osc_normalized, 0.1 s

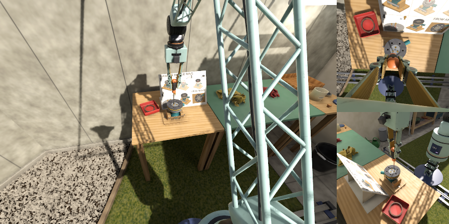R 827 9 316, 0 0 -100, -8 -100 0, 31. Base. Camera 62 194 778, 73 -14 -67, -19 -98 0

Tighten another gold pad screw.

[0.000, 0.000, 0.000, 0.000, 0.000, 0.238, 0.99, 0.000, 0.000, 0.000]
